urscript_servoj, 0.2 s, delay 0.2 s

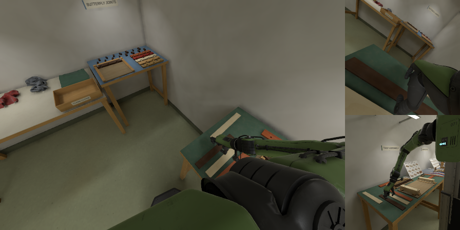R joints -56 75 107 -8 63, 280 -404 40, 0 0 -100, 97 24 0, 31, tips 16 15 107, 16 78 107, 6 44 74, -10 40 66. Torso joints 850. Base. Head -23 51. Camera 119 -30 739, 57 -24 -78, -39 -92 0
servoj([-0.9764, 1.3048, 1.8684, -0.1453, 1.1069])
rq_move(174)
set_thumb([0.016, 0.015, 0.107])
set_index([0.016, 0.078, 0.107])
set_middle([0.006, 0.044, 0.074])
set_ring([-0.010, 0.040, 0.066])
set_torso([0.850])
set_base([0.000, 0.000, 0.0000])
set_head([-0.3994, 0.8988])

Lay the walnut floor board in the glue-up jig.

servoj([-0.9757, 1.3039, 1.8673, -0.1444, 1.1062])
rq_move(173)
set_thumb([0.016, 0.016, 0.108])
set_index([0.016, 0.079, 0.108])
set_ring([-0.010, 0.040, 0.067])
set_torso([0.807])
set_base([0.000, 0.000, 0.0004])
